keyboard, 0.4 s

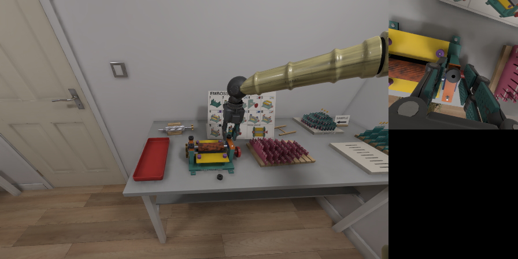R 174 376 522, -1 100 0, 100 1 -3, 34. Base. Camera 510, 0 55 83, 100 0 0

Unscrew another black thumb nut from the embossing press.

> e48
